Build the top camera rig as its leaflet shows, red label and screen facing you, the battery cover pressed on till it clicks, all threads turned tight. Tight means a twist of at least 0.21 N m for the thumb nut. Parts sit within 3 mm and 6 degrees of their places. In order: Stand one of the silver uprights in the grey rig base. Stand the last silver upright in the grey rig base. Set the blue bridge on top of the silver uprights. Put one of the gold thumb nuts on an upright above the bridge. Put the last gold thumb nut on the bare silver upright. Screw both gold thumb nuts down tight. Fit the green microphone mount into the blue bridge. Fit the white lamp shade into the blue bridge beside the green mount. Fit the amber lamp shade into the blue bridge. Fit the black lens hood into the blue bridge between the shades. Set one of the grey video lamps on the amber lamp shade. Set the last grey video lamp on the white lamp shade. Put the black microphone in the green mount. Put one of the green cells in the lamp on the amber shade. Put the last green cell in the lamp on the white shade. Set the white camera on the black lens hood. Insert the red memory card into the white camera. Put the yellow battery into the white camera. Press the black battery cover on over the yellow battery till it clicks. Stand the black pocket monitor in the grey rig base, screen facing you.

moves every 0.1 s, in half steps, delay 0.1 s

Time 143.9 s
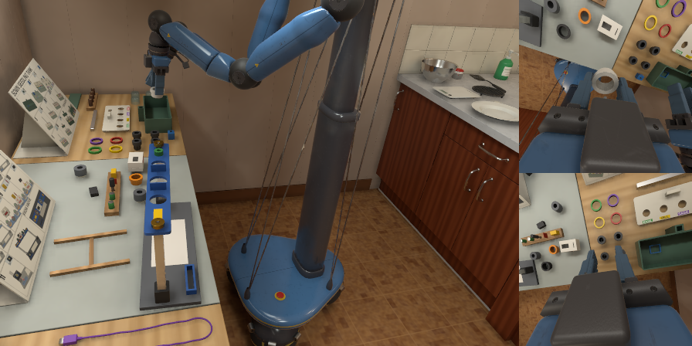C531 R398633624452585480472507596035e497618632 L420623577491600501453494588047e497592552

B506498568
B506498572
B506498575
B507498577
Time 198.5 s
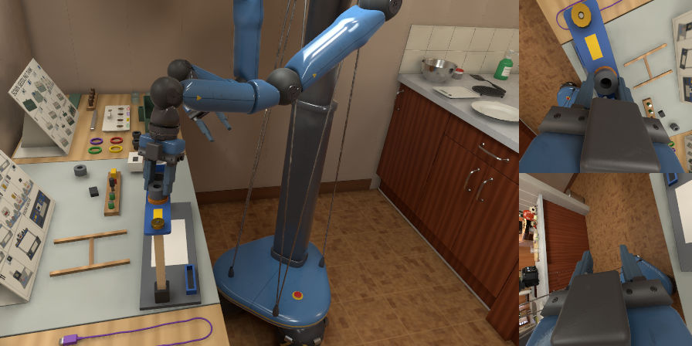C531 R482626513560559446422560480051e496620601 L451634447492597475405500530039e523582504

L500506500
L500504500
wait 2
L500502500500500500512
hold
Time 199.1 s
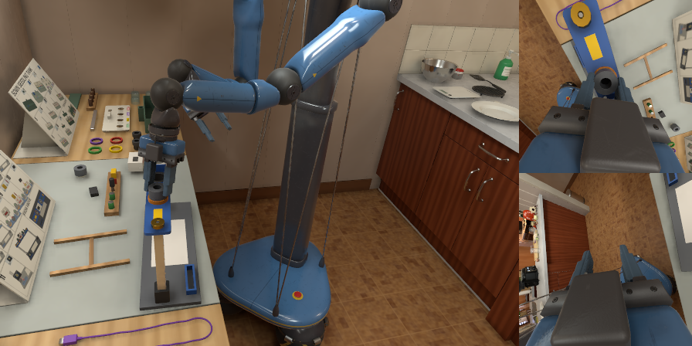C531 R483626513560559446422560480051e496620602 L451635447492597475405500530039e523582504

hold
hold
hold
hold
hold
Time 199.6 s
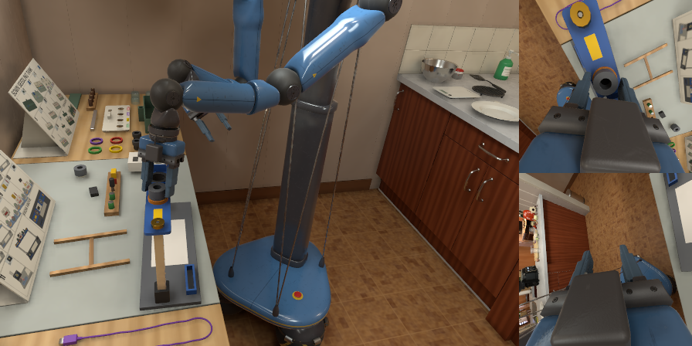C531 R482626513560559446422560480051e496620601 L451635447492597475405500530051e523582504

hold
R466514519504504503500 L500468502
R432532537507510507500 L506438497
R415540547507516509500 L530436482500498498500
R412544550509518509509 L560452464500494498500
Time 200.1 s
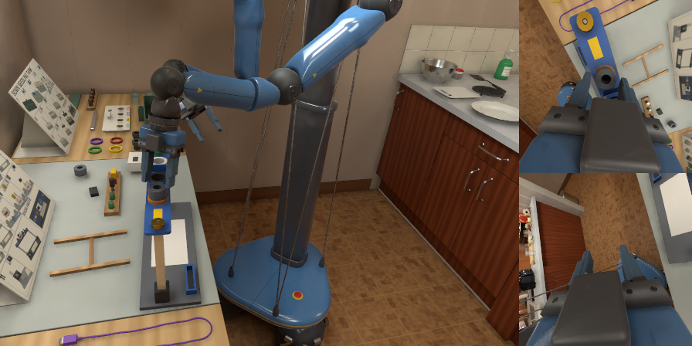C531 R470631520553563444419557487051e497620601 L453625446492596475405500530051e524583503

R409546548511522509500 L580468451502492498500
R407546546511524509500 L588478448502492500500
R405548543511526509500 L590484448502492502500
R404550539511528511500 L591488452503492504500
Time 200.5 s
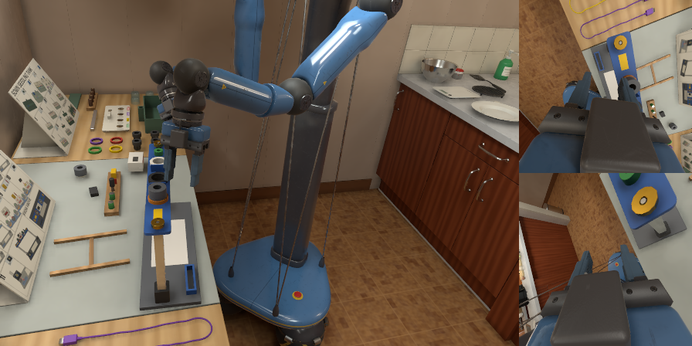C531 R450641530540570441415553506060e496620599 L472620435493597475403500524051e533588499

R400552537511530511500 L591488454503492506500
R397552534509530511500 L591486456501490506500
R397550530512532513500 L591486458501492508500
R396548526512532515500 L590486460500492512500
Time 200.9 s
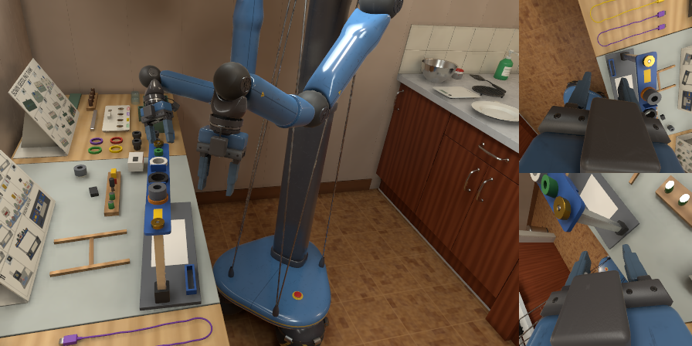C531 R428653537520577440416545529060e491620596 L492617425489597476402494518051e545594495

R394548522512532515500 L592484460498492514500
R392546522512532515500 L590482460498492516500
R390542522512532517500 L584478461496492519500
R390540524514530516500 L576478464494492519500
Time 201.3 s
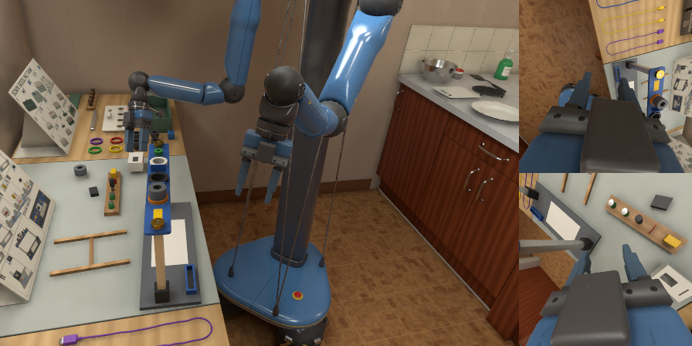C531 R407662541501582443420535549060e485620595 L509613418480594474402483513051e554598493

R391538528514530516500 L563480470494494517500
R389536531514530516500 L544484478496496513500
R389534533514528516500 L523490489497498506500
R392532534514526516500
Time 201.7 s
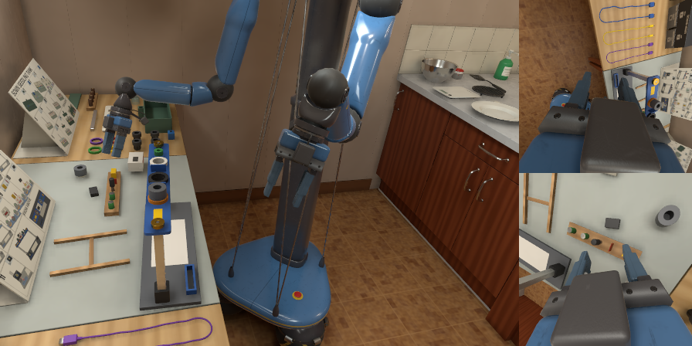C531 R381671548478587455431519570060e471617592 L522609412470590469405472510051e564601491

R394530538514526516500
R398530538514524516500 L498500502500500500500
R414530533512520515500
R433530527509516511500 L502500500
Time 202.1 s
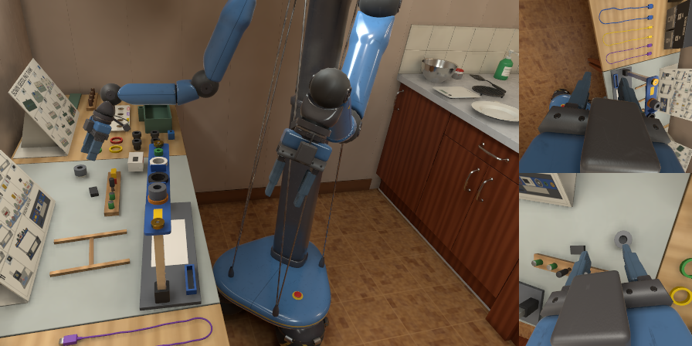C531 R359678555462587469443505582060e459613590 L521609412470590469405472510051e564601491

R458530518507510507500
R479526509503506506500
R492516503
hold
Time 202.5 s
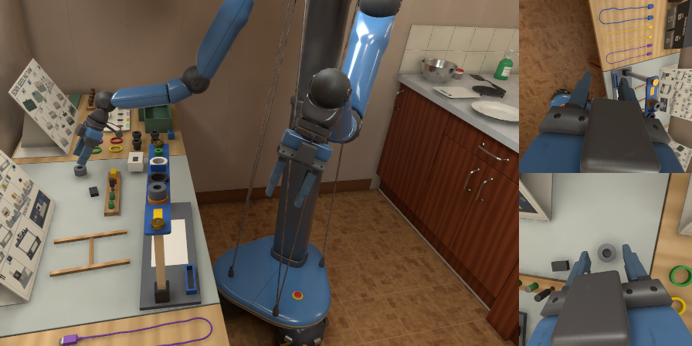C531 R353684558458586473447500585060e453611589 L521609412470590469405472510051e564601491

R500500500
hold
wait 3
R500522500502500500500
R500544498
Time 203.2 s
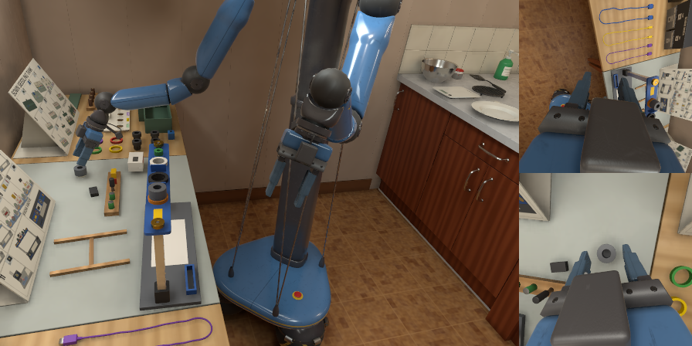C531 R353686558457587474447500585060e453611589 L522609412470590469405472510051e564601491

R500548498
R500540500
R500522502
hold
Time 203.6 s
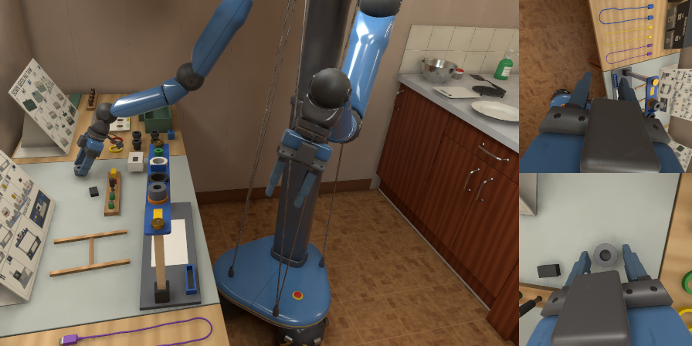C531 R353694557458587474447500585060e448608588 L521609412470590469405472510051e564601491

hold
R502498500500500498460
R500500500500500498460
R500500500500500500460
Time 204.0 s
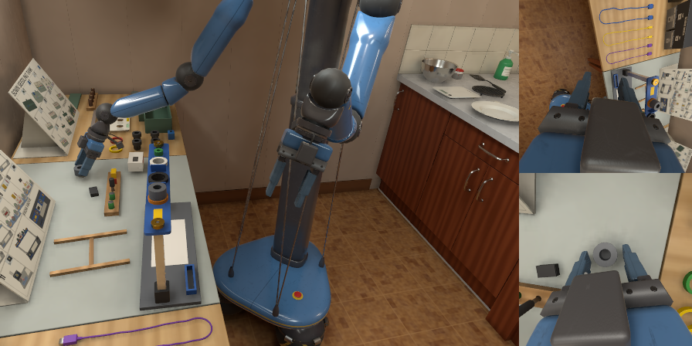C531 R353694557458587474447500585060e448608588 L522609412470590469405472510051e564601491

hold
R500498500500500500460
R500498500500500500460
R500498500500500500490
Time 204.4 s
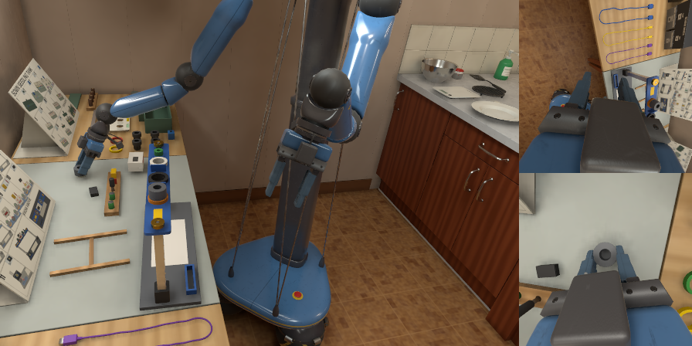C531 R353694557458587474447500585038e448608588 L521609412470590469405472510051e564601491

R500498500500500500490
R500498500500500500490
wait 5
R502470498 L523492505500504498500
R507442493 L542486511498508498500
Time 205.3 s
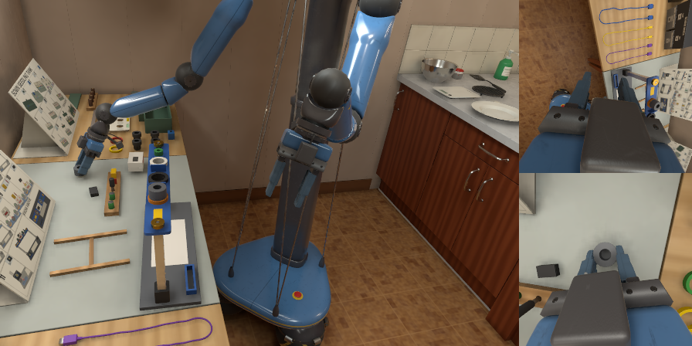C531 R353693557458587474447500585038e450609588 L522609412470590469405472511051e565601491

R531428478500494500500 L535482506494502501500
R553426459498490500500 L518480500491496505500
R565436445498486498500 L506486499
R571446438498484498500
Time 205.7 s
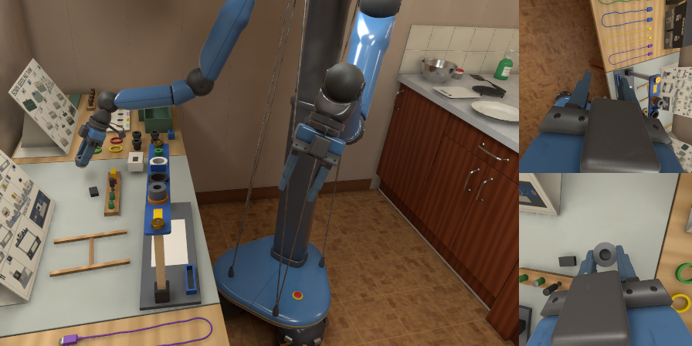C531 R361678551459587472443500582038e462615588 L528605413469588465405471513051e568603493

R572450436498484498500 L498500498
R572450434500484498500
R570444436500486500500
R569440439500486500500
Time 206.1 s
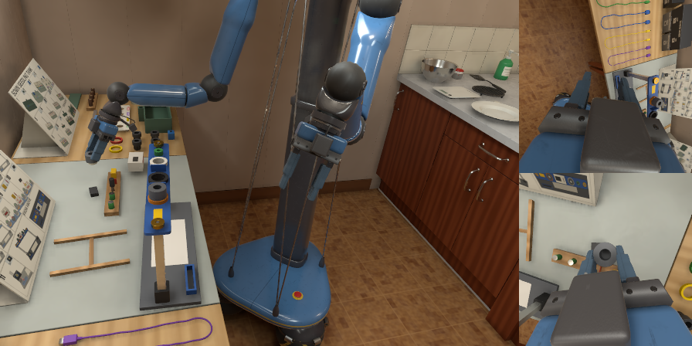C531 R375668539463587467435501576038e471617588 L528605413469588465405471513051e568602493

R569436439500486500500
R567434439500488500500
R563434441500490502500
R563436441500490502500
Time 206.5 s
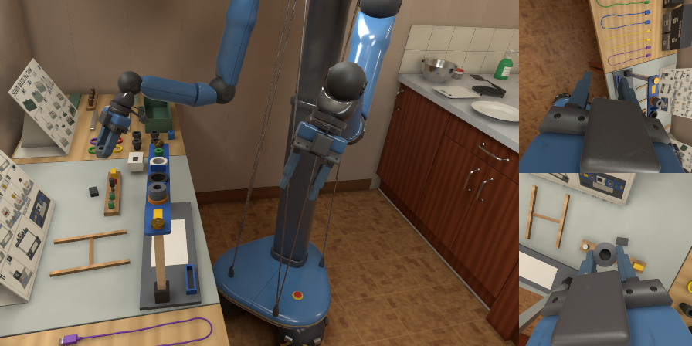C531 R389654526466587464428500570038e477618587 L528605413469588465405471513051e568602493

R565436441500492500500
R569438441500492500500
R573442442500492500500
R575446442500492500500
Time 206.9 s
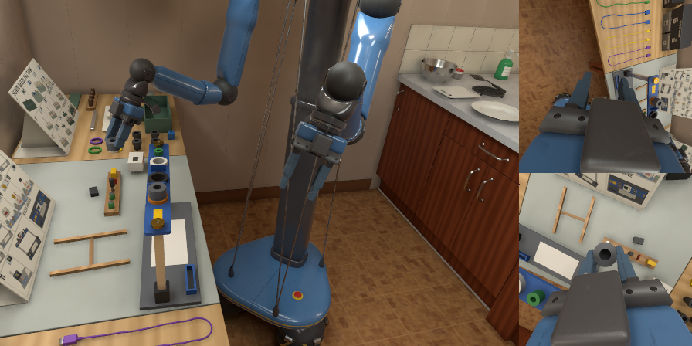C531 R406638512467587462424499565038e479618584 L528605413469588465405471513051e568602493

R579452441500490500500
R583458441500490498500
R586466444498490498500
R584476449500490498500
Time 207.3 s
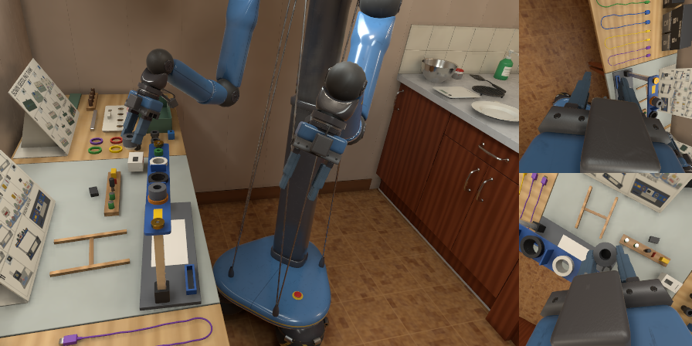C531 R424628499470587460420499559038e481618579 L528605413469588465405471513051e568602493

R577488454500492498500
R566500463500494498500
R545514476500494498500
R523522487
